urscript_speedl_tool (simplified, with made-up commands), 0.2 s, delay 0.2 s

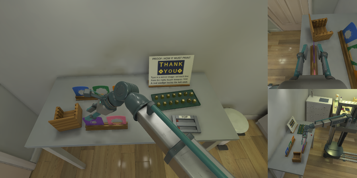R -206 524 293, -76 65 -3, -4 0 100, 30. Camera 668, -1 77 64, 100 2 0

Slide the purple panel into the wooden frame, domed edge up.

speedl(in_tool([-0.060, 0.007, 0.051, 0.00, 0.00, 0.00]), a=5)
rq_move(176)
